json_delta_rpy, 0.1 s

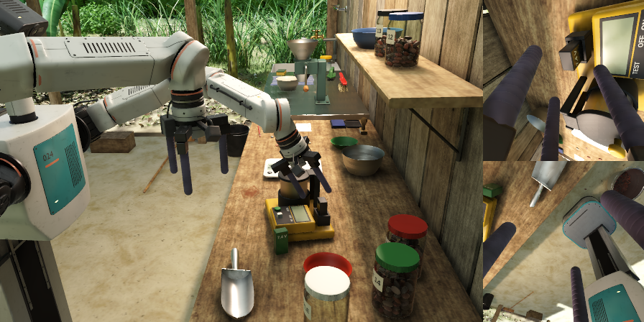R 547 -171 299, 0 0 -100, 0 -100 0, 116. L 819 88 143, 46 10 -88, -86 -18 -47, 74. Camera 758 -931 661, -13 91 -39, 99 12 -5

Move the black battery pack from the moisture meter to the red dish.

{"left": {"position": {"x": 5.0, "y": 0.5, "z": -9.0}}}
